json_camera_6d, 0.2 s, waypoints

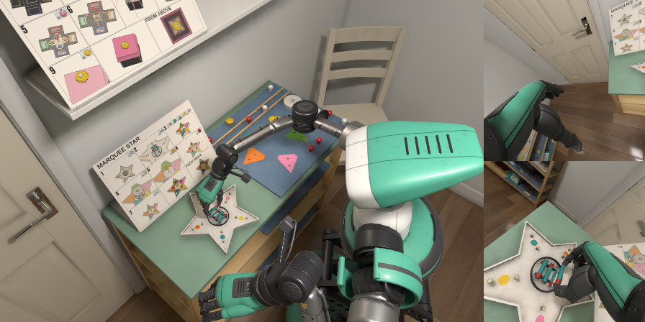R -103 170 1282, 1 63 78, -65 59 -47, 26, tips 15 18 124, 15 73 125, 6 45 64, -10 42 57, -21 41 52. L -10 280 712, 0 62 78, 100 5 -5, 96, tips 15 12 123, 21 -106 124, 4 -106 125, -13 -107 122, -28 -104 102. Base. Camera 1158, 0 -62 -78
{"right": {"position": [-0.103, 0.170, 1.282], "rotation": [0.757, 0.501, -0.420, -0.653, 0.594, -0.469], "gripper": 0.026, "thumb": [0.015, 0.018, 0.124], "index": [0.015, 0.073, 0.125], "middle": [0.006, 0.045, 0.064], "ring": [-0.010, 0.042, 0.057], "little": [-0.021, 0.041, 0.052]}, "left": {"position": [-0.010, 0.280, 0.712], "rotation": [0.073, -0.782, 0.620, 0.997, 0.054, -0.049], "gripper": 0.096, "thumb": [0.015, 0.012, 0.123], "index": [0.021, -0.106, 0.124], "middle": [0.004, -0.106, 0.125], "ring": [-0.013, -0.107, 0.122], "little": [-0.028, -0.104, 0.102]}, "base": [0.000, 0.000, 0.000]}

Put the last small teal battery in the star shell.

{"right": {"position": [-0.103, 0.172, 1.285], "rotation": [0.754, 0.506, -0.419, -0.657, 0.590, -0.470], "gripper": 0.011, "thumb": [0.015, 0.025, 0.124], "index": [0.016, 0.066, 0.124], "middle": [0.006, 0.045, 0.064], "ring": [-0.010, 0.042, 0.058], "little": [-0.021, 0.040, 0.053]}, "left": {"position": [-0.010, 0.280, 0.712], "rotation": [0.072, -0.782, 0.619, 0.997, 0.054, -0.049], "gripper": 0.096, "thumb": [0.015, 0.012, 0.123], "index": [0.021, -0.106, 0.124], "middle": [0.004, -0.106, 0.125], "ring": [-0.013, -0.107, 0.122], "little": [-0.028, -0.104, 0.102]}, "base": [0.000, 0.000, 0.001]}
